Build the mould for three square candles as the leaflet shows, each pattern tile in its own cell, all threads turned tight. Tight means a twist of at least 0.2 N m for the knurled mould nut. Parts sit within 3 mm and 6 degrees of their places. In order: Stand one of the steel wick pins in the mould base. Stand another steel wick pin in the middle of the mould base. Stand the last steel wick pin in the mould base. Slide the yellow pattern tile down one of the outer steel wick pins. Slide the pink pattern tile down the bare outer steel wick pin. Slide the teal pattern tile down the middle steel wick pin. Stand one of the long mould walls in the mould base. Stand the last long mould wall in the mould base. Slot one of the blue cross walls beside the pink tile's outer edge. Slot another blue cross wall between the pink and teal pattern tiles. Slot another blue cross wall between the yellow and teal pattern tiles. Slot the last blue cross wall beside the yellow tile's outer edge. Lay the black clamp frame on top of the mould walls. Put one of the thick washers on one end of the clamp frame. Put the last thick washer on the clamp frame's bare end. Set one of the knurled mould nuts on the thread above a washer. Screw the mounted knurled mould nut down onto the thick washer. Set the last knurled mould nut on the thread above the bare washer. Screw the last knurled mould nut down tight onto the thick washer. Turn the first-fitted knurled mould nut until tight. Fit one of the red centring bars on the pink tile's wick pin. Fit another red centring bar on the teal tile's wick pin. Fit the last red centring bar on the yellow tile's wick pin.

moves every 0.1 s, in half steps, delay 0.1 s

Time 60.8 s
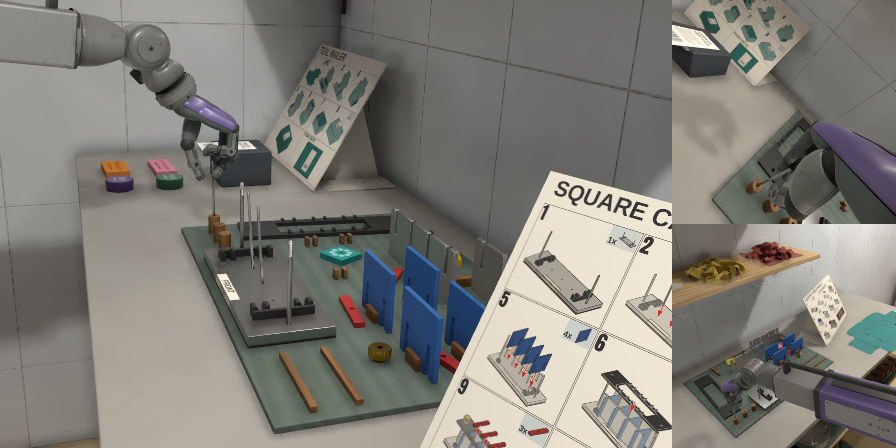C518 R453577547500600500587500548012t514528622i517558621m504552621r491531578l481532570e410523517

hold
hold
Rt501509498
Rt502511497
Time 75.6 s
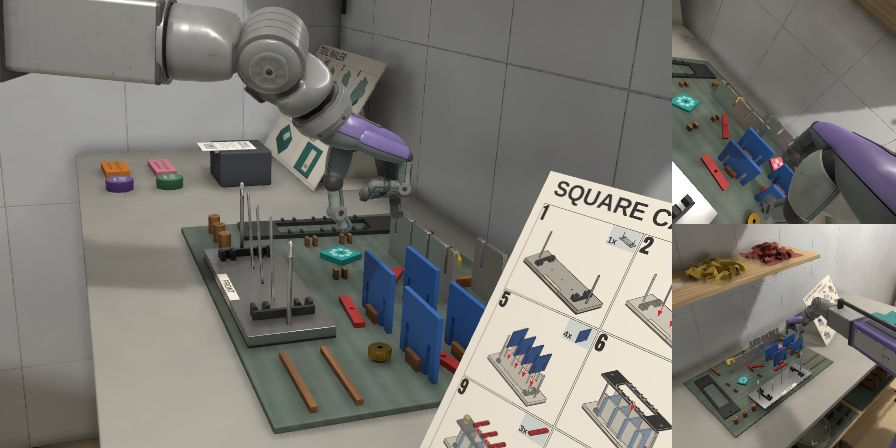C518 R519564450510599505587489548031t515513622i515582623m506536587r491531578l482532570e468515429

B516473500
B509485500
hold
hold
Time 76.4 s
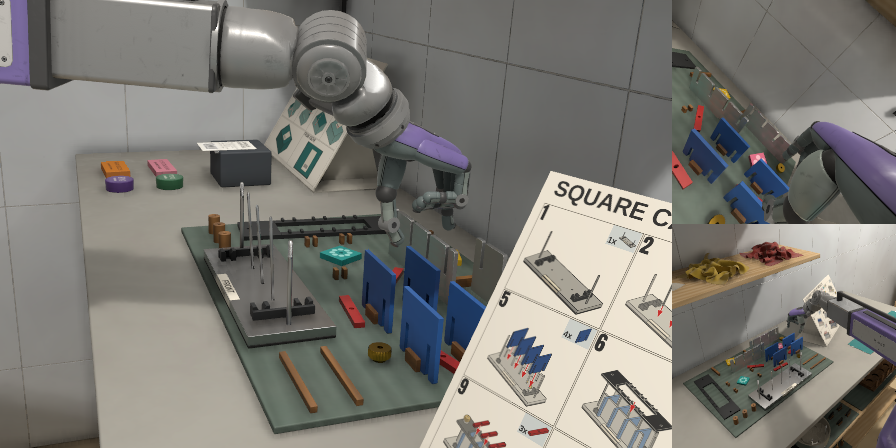C518 R528564445510599505587489548031t515513622i515582623m506536587r491531578l482532570e475515425

R513508553507504506500
R520512573511506507500
R526516593513508507500
R528518600512510509500
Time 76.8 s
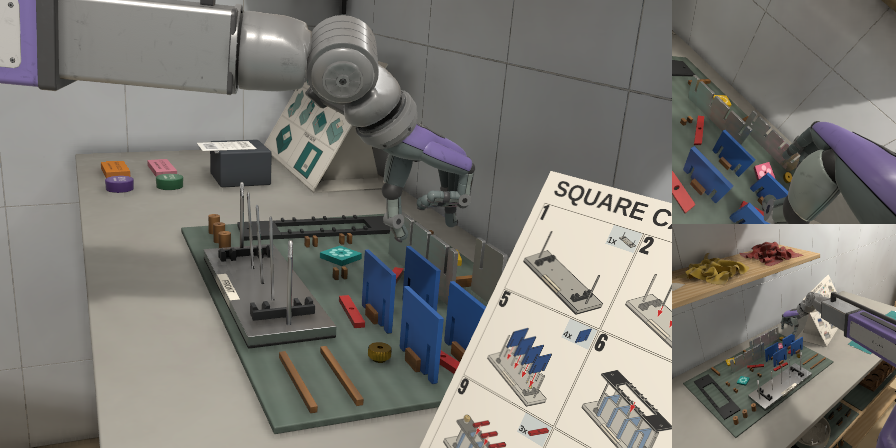C518 R531566456506599510589490545031t515513622i515582623m506536587r491531578l482532570e481518435

R529518604514510510500
R529518604514510508500
R529516604514508508500
R529516604514508508500
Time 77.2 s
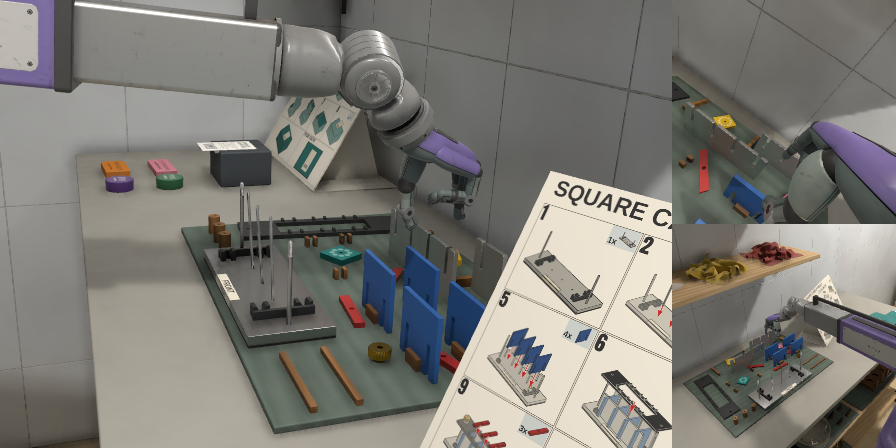C518 R537570478500598519592492538031t515513622i515582623m506536587r491531578l482532570e489521452

R529518604514510510500
R529520604516510510500
R529520603514510508500
R527524602514508508500
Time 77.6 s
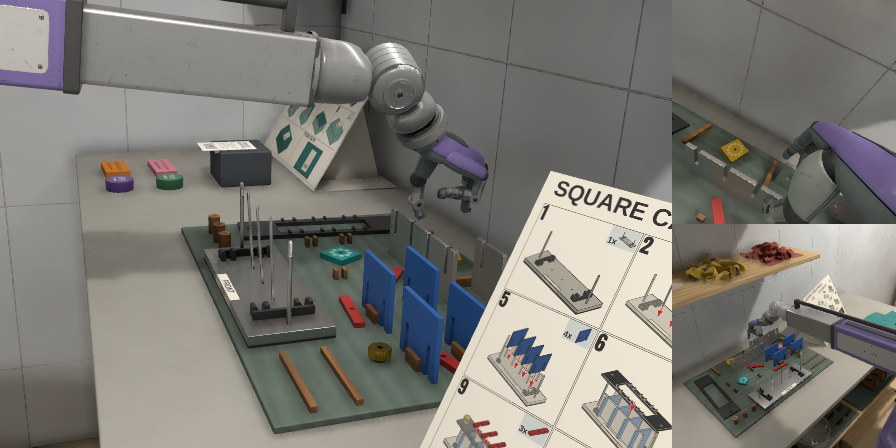C518 R543574500495596529595496531031t515513622i515582623m506536587r491531578l482532570e497526468

R527534598514508508500
R524546585513508507500
R518556567511506505500
R511558546507504504500
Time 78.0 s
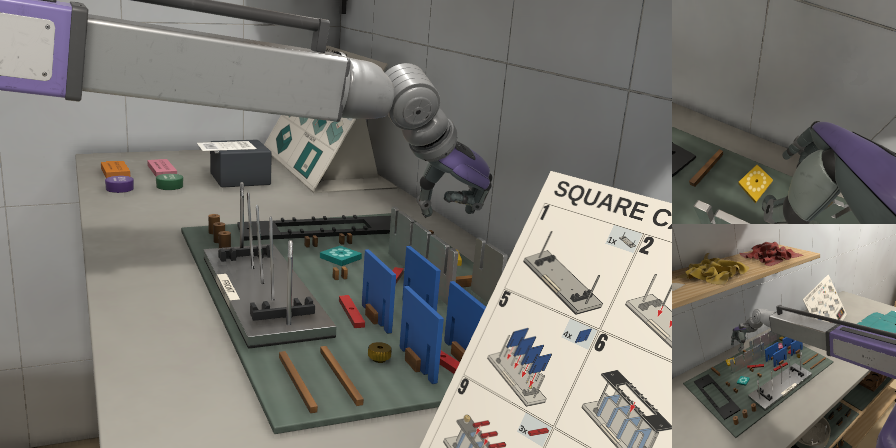C518 R548582519491592537597499525031t515513622i515582623m506536587r491531578l482532570e504535483

R506546524
R504528509502502500500
R500512502
hold
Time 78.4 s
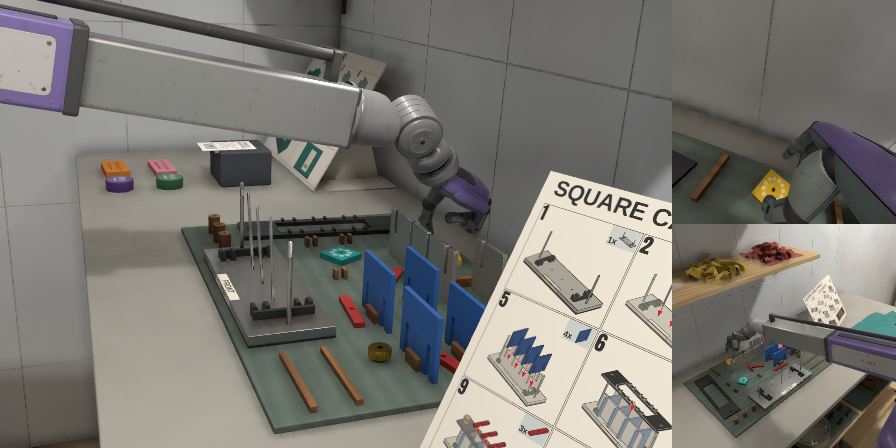C518 R550591525490591540597500524031t515513622i515582623m506536587r491531578l482532570e506541486

hold
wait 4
R499496496
hold
hold
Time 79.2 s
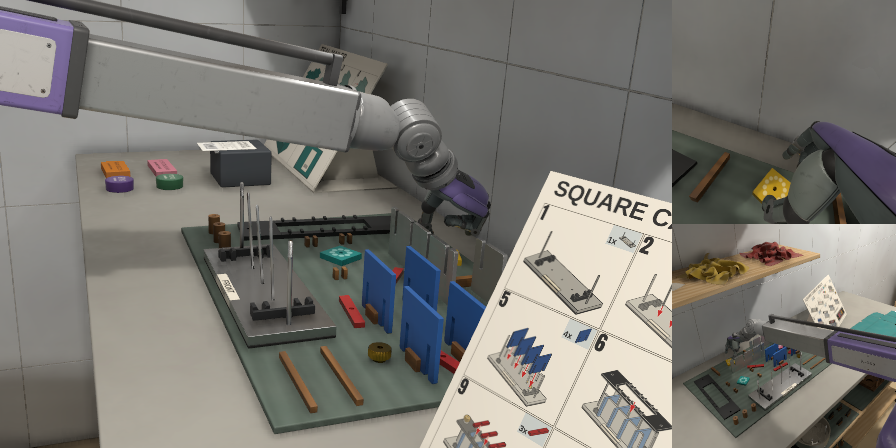C518 R550591524490591540597500524031t515513622i515582623m506536587r491531578l482532570e505541485

hold
R500502500500498500500
R500508500
R500520498500498500500
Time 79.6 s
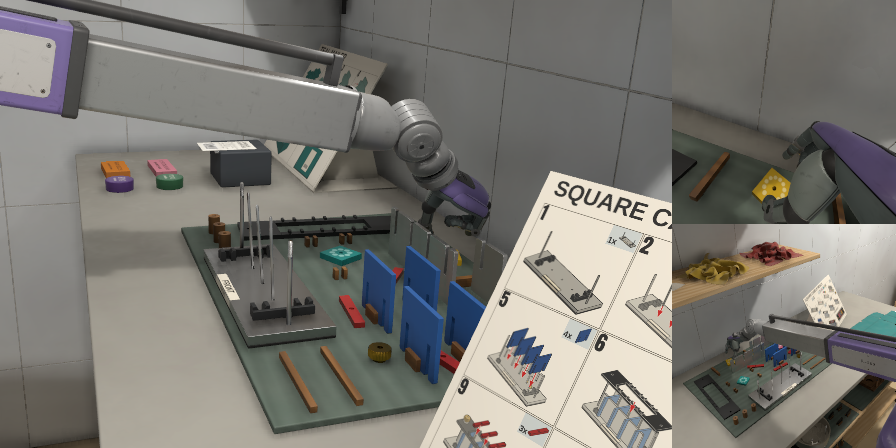C518 R550592525490591539597500525031t515513622i515582623m506536587r491531578l482532570e506542485

R500530498
R500534498
R499534498
R499524498
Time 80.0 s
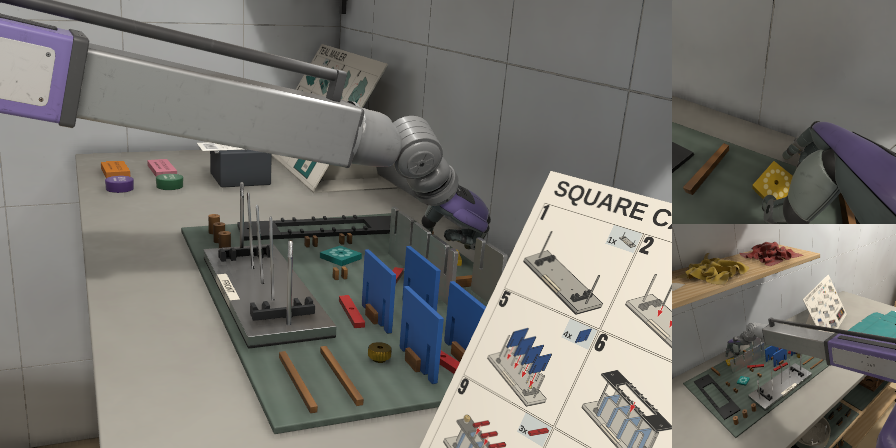C518 R550599525490591539597500525031t515513622i515582623m506536587r491531578l482532570e506548485

R498512500
hold
R498502500
hold
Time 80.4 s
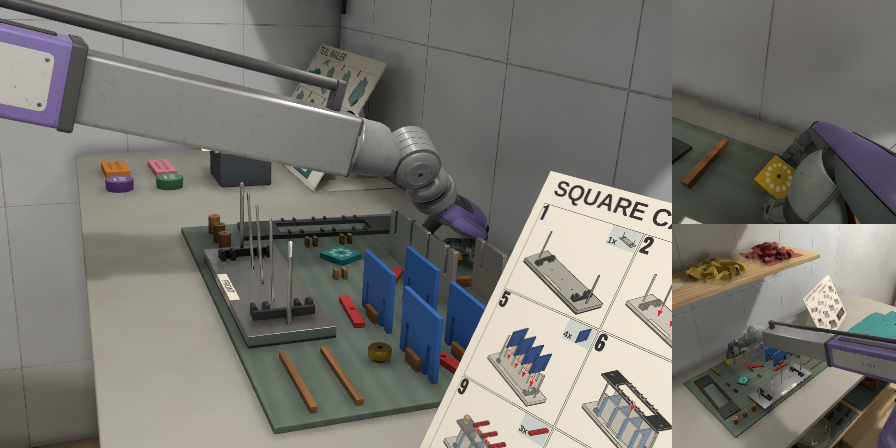C518 R550600524489591539597500525031t515513622i515582623m506536587r491531578l482532570e506550485

R500502500500498498500
hold
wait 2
R498502500t499503500i500495500
Rt499504500i500493500
